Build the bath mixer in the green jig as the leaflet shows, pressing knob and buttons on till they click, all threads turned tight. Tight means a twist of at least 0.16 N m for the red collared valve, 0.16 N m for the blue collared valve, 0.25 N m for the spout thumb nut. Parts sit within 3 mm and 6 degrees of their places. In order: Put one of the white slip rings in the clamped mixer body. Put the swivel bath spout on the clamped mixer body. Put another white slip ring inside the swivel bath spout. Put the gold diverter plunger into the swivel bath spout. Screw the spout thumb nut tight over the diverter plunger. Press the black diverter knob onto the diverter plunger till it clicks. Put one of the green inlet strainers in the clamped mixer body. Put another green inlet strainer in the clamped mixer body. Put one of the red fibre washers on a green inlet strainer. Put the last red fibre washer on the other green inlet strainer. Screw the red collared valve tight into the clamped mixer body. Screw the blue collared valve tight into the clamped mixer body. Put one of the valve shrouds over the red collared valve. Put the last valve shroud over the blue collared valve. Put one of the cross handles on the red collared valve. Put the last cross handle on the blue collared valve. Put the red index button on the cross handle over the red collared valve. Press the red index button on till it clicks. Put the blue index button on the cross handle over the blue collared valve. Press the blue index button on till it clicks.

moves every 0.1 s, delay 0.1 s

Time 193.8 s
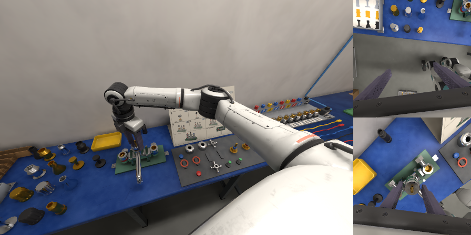C540 R452610335500600500593500463056e527545328 L389565240500600500587500550128e375528173 E470540

R500500500500443500500
R500500500500443500500
R500500500500443500500
R500500500500443500500
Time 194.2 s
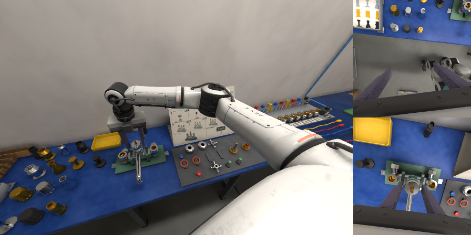C540 R452610336500600500588500547056e527543328 L389565240500600500587500550128e375528173 E470540

R500500500500446500500
R500500500500467500500
R500500500500489500500
hold
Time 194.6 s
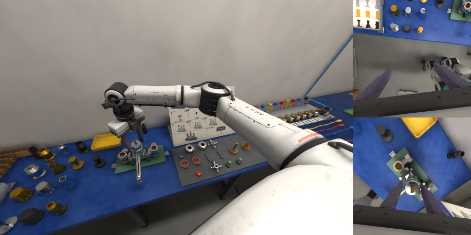C540 R452610335500600500553500585056e527543328 L389565240500600500587500550128e375528173 E470540

hold
R500500500500500500484
hold
hold
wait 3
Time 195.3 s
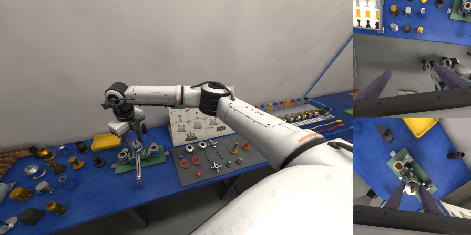C540 R452610336500600500553500585045e527543328 L389565240500600500587500550128e375528173 E470540

R500500500500504500500
R500500500500524500500e500506499
R500500500500546500500
R500500500500556500500
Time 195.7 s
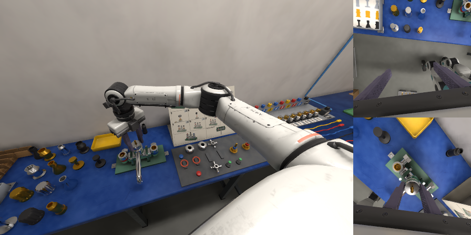C540 R452610336500600500573500569045e527544328 L389565240500600500587500550128e375528173 E470540

R500500500500557500500
R500500500500557500500
R500500500500557500500
R500500500500557500500
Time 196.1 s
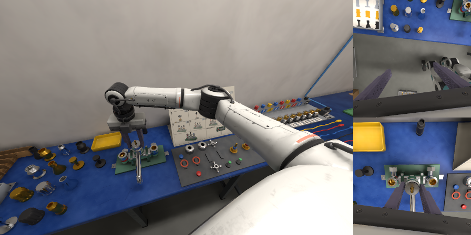C540 R452610336500600500599500489045e527546328 L389566240500600500587500550128e375528173 E470540

R500500500500557500500
R500500500500557500500
R500500500500557500500
R500500500500558500500
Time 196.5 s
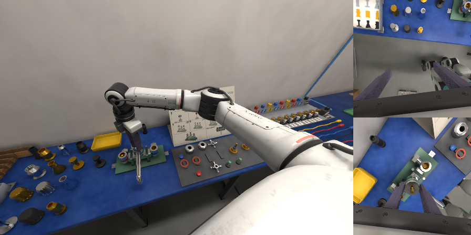C540 R452610336500600500556500417045e527547327 L389566240500600500587500550128e375528173 E470540

R500500500500558500500
R500500500500557500500
R500500500500557500500
R500500500500557500500
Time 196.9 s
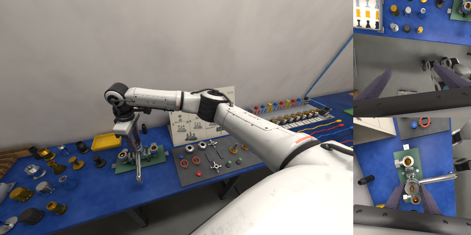C540 R452610336500600500472500404045e527549327 L389566240500600500587500550128e375528173 E470540

R500500500500557500500
R500500500500557500500e500508498
R500500500500557500500
R500500500500557500500
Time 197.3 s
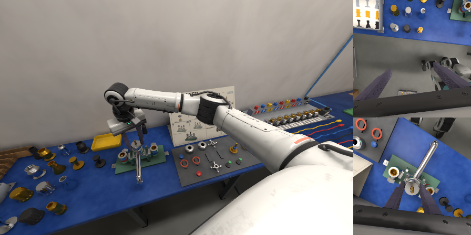C540 R452610336500600500408500460045e526552326 L389566240500600500587500550128e375528173 E470540

R500500500500558500500
R500500500500558500500
R500500500500557500500
R500500500500557500500e498510496
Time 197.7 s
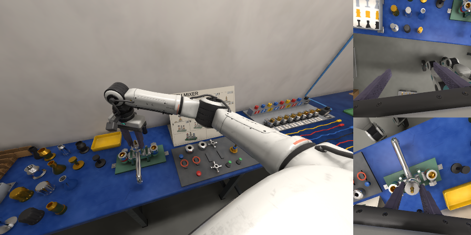C540 R452610336500600500411500545045e525554325 L389565240500600500587500550128e375528173 E470540

R500500500500553500500
R500500500500533500500
hold
R500500500500502500500
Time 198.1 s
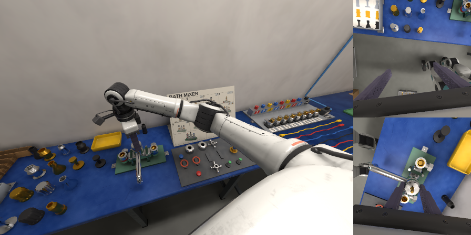C540 R452610336500600500453500588045e525557324 L389565240500600500587500550128e375528173 E470540

hold
hold
R500500500500500500512
hold
hold
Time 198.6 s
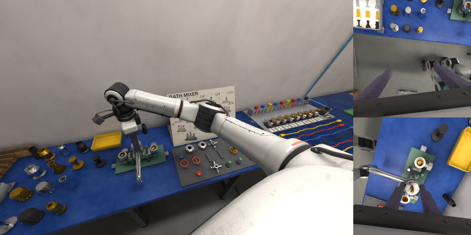C540 R452610336500600500453500588045e525557324 L389565240500600500587500550128e375528173 E470540

hold
R500500500500496500500
R500500500500476500500
R500500500500454500500
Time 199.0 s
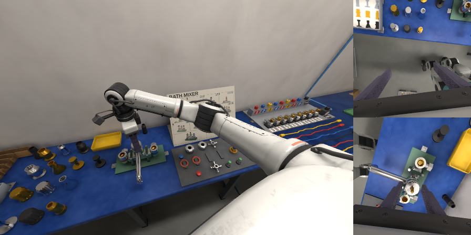C540 R452610336500600500440500580057e525556324 L389565240500600500587500550128e375528173 E470540

R500500500500445500500
R500500500500443500500
R500499500500443500500
R500500500500443500500
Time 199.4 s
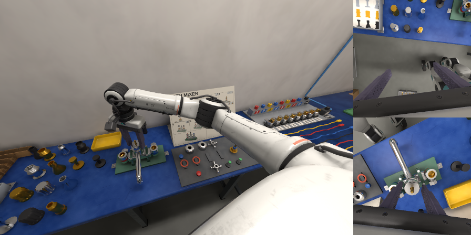C540 R452610336501600500400501507057e526553326 L389565240500600500587500550128e375528173 E470540

R500500500500443501500
R500500500499443500500
R500500500500443500500
R499500499500443500500
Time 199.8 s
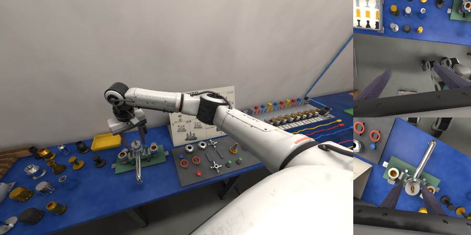C540 R452610336500600500430500428057e526550327 L389565240500600500587500550128e375528173 E470540

R500500500500443500500
R500500500500442500500
R500500500500443500500
R500500500500443500500
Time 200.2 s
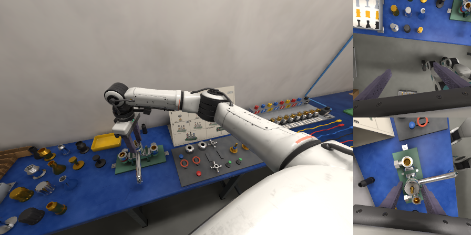C540 R452610336500600500510500401057e527547327 L389565240500600500587500550128e375528173 E470540

R500500500499443500500e500500500
R500499500500443500500
R500500500500443500500
R500500500500443500500
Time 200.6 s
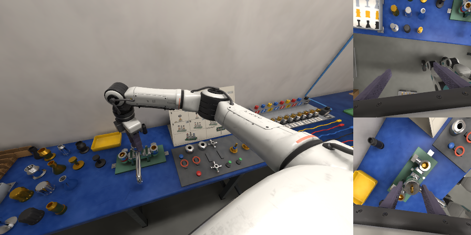C540 R452610336500600500583500444057e527546328 L389565240500600500587500550128e375528173 E470540

R500500500500443500500
R501500500500443500500
R500500500500443500500
R500500500500443500500
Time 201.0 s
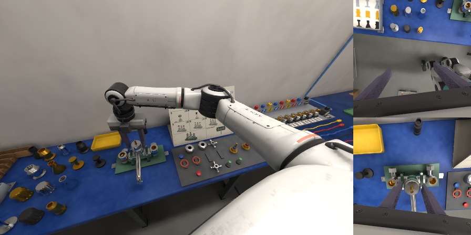C540 R452610336500600500596500527057e527544328 L389565240500600500587500550128e375528173 E470540

R500500500500443500500
R500500500500447500500
R500500500500467500500
R500500500500488500500
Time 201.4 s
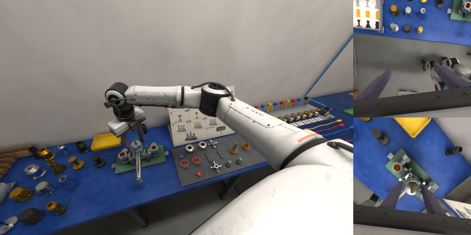C540 R452610336500600500554501584057e527543328 L389565240500600500587500550128e375528173 E470540

hold
hold
R500500500500501499483
hold
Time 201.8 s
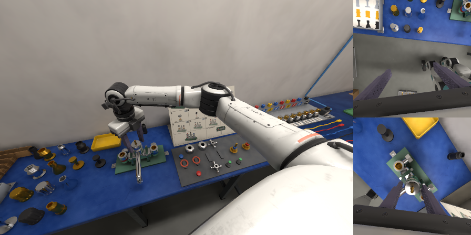C540 R452610336500600500553500585057e527543328 L389565240500600500587500550128e375528173 E470540

hold
hold
hold
hold
R500500500500504501500
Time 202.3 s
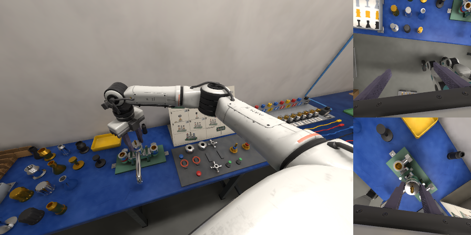C540 R452610336500600500553500585045e527543328 L389565240500600500587500550128e375528173 E470540

R500500500500524501500
R500500500500546500500
R500500500500555500500
R500500500500557500500
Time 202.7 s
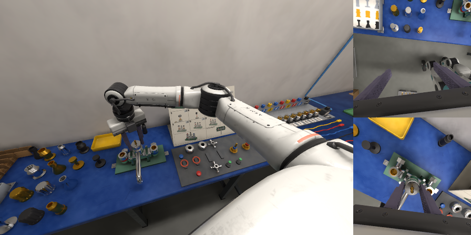C540 R452610336500600500591500542045e527544328 L389565240500600500587500550128e375528173 E470540

R500500500500557500500
R500500500500557500500
R500500500500557500500e501506499
R500500500500557500500
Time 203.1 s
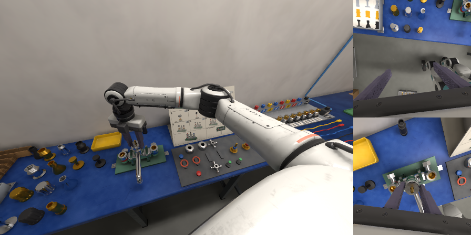C540 R452610336500600500591500458045e527545328 L389565240500600500587500550128e375528173 E470540

R500500500500558500500
R500500500500558500500
R500500500500557500500
R500500500500557500500
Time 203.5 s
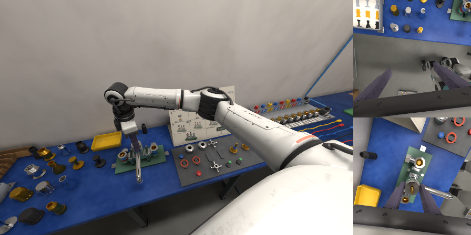C540 R452610336500600500525500403045e527547327 L389565240500600500587500550128e375528173 E470540

R500500500500557500500
R500500500500557500500e500508498
R500500500500557500500
R500500500500558500500
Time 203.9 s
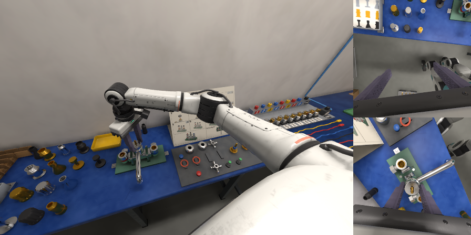C540 R452610336500600500443500418045e526550327 L389565240500600500587500550128e375528173 E470540

R500500500500558500500
R500500500500557500500
R500500500500557500500
R500500500500557500500
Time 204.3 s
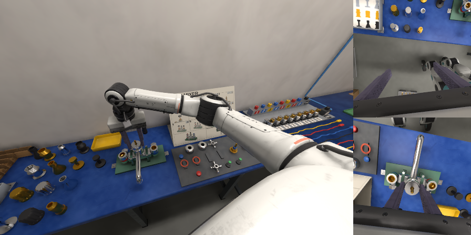C540 R452610336500600500400500492045e526552326 L389565240500600500587500550128e375528173 E470540

R500500500500557500500
R500500500500557500500
R500500500500558500500
R500500500500554500500e498510496
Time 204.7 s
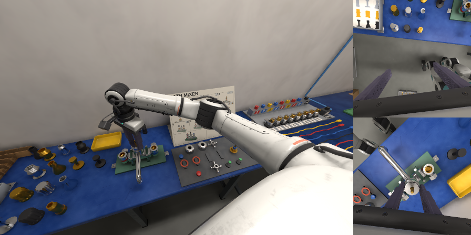C540 R452610336500600500430500571045e526555325 L389565240500600500587500550128e375528173 E470540

R500500500500533500500
R500500500500511500500
hold
hold
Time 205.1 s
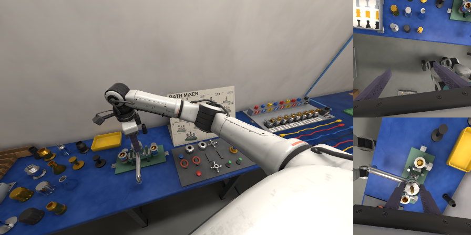C540 R452610336500600500454500589045e525557324 L389565240500600500587500550128e375528173 E470540

R500500500500500500512
hold
hold
hold
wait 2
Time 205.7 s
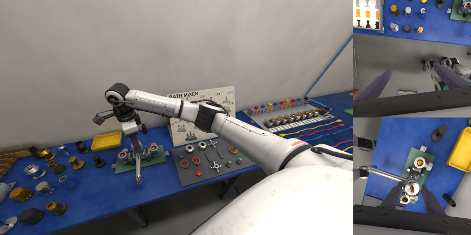C540 R452610336500600500454500589057e525557324 L389565240500600500587500550128e375528173 E470540

R500500500500487500500
R500500500500464500500
R500500500500448500500
R500500500500443500500
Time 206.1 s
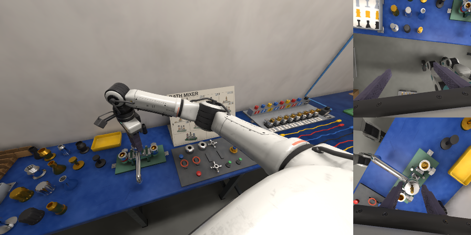C540 R452610336500600500418500558057e526555325 L389565240500600500587500550128e375528173 E470540

R500500500500443500500
R500500500500443500500
R500500500500443500500
R500500500500443500500
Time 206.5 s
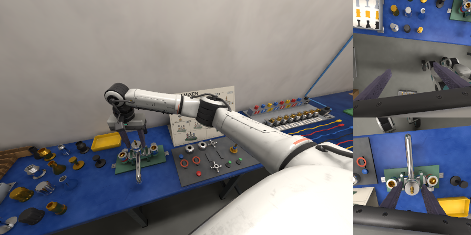C540 R452610336500600500403500475057e526552326 L389565240500600500587500550128e375528173 E470540

R500500500500443500500
R500500500500443500500
R500500500500443500500
R500500500500443500500
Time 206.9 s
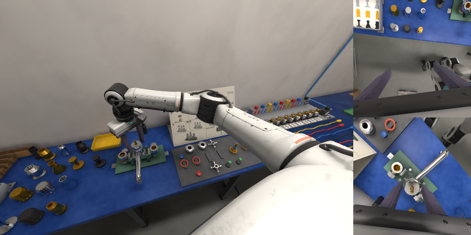C540 R452610336500600500457500410057e526549327 L389565240500600500587500550128e375528173 E470540

R500500500500443500500
R500500500500443500500
R500500499499443500500e500500500
R500500500499443500500
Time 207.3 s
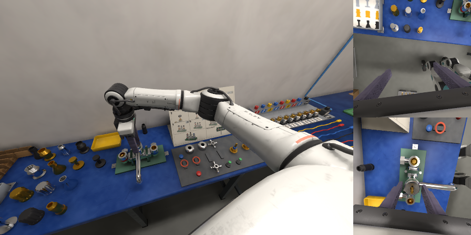C540 R452610336500600500541500409057e527547327 L389565240500600500587500550128e375528173 E470540

R500500500500443500500
R500500500500443500500
R500500500500443500500
R500500500500443500500
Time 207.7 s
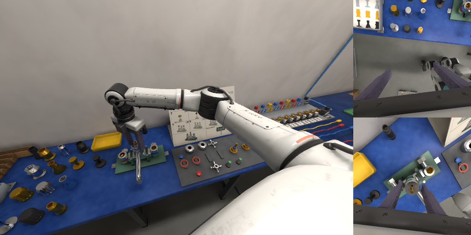C540 R452610336500600500596500473057e527546328 L389565240500600500587500550128e375528173 E470540

R500500500500443500500
R500500500500443500500
R500500500500443500500
R500499500500443500500
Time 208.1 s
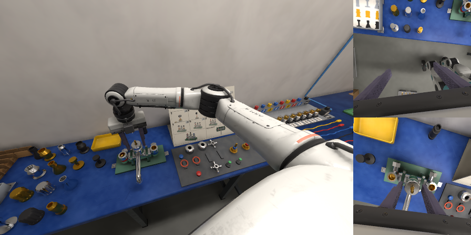C540 R452610335500600500582500557057e527544328 L389565240500600500587500550128e375528173 E470540

R501499500500456500500
R501500500500479500500
hold
hold
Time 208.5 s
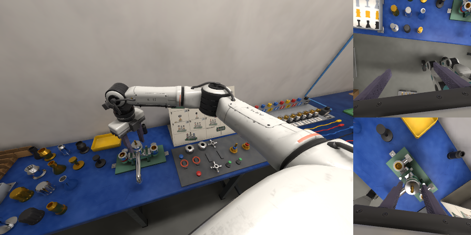C540 R452610335500600500554500584057e527543328 L389565240500600500587500550128e375528173 E470540

R500500500500500500460
R500500500500500500460
R500500500500500500460
hold
R500500500500500500460
R500500500500500500490
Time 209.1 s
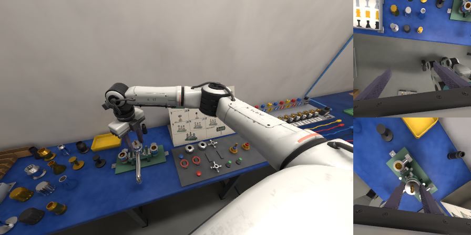C540 R452610335500600500553500585045e527543328 L389565240500600500587500550128e375528173 E470540

R500500500500504500490
R500500500500523500490
R500501500500543500500
R500501500500551500500
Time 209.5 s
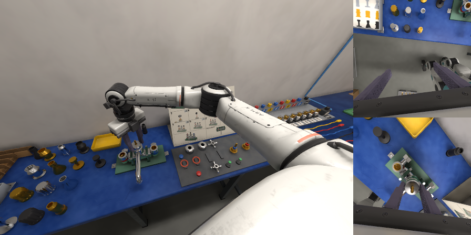C540 R452610335500600500572500569045e527544328 L389565240500600500587500550128e375528173 E470540

R500501500500553500500
R500501500500553500500
R500501501500553500500
R500501501500554500500e499506499
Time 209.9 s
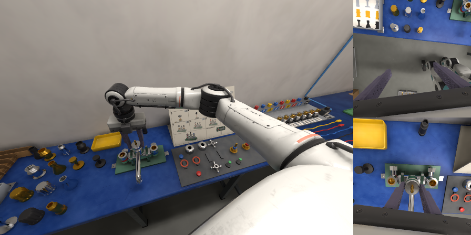C540 R452610335500600500600500496045e527545328 L389565240500600500587500550128e375528173 E470540

R500501501500554500500
R500501501500553500500
R500501500500553500500
R501501500500554500500
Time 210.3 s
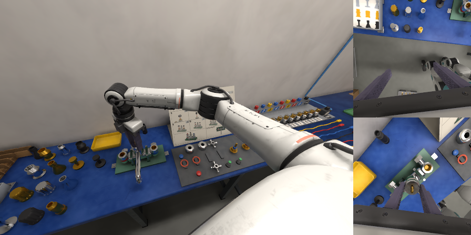C540 R452610336500600500566500425045e527547328 L389565240500600500587500550128e375528173 E470540

R501501500500554500500
R501501500500553500500
R501501500500553500500
R501501500500553500500
